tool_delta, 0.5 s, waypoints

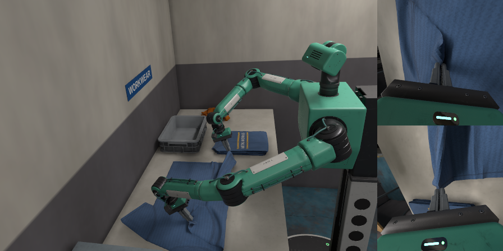R 153 905 1551, 34 94 -7, -92 34 19, 1. L -84 992 1085, 53 84 -11, -82 54 16, 4. Base. Camera 1016, -4 43 90, 100 9 0

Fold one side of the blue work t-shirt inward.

R500458490491500500499 L500500500500500500501 B500500500
